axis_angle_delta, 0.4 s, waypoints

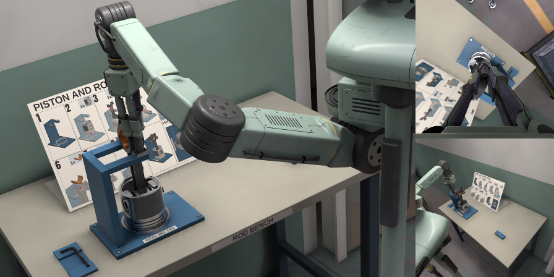R 686 155 1052, 0 0 -100, -18 98 0, 20. Base. Camera -239 1142 1711, 53 -71 -47, -83 -54 -11

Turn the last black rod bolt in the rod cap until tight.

position: 0.0 0.0 0.3; rotation: 0.00 0.00 1.00 55.5
base: 0.0 0.0 0.0
